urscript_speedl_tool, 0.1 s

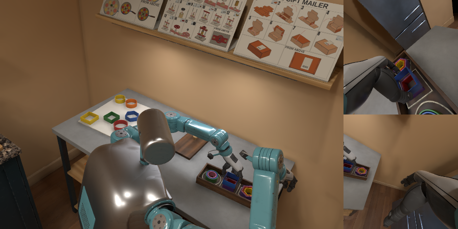R 377 720 637, 0 100 0, 89 0 45, 96, tips 15 -12 123, 21 106 124, 4 106 125. L 355 1036 996, 0 100 1, -87 0 50, 40, tips 15 -10 124, 15 -85 126, 7 -45 63. Base. Camera 1110, 3 56 83, 100 -6 0

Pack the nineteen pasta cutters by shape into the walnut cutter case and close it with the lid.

speedl(in_tool([0.000, 0.000, 0.000, 0.00, 0.00, 0.00]), a=5) # right
rq_move(0) # right
set_thumb([0.000, 0.000, 0.000]) # right
set_index([0.000, 0.000, 0.000]) # right
set_middle([0.000, 0.000, 0.000]) # right
speedl(in_tool([0.000, -0.002, 0.057, 0.00, 0.00, 0.00]), a=5) # left
rq_move(189) # left
set_thumb([0.000, 0.000, 0.000]) # left
set_index([0.000, 0.000, 0.000]) # left
set_middle([0.000, 0.000, 0.000]) # left
set_base([0.000, 0.000, 0.00])
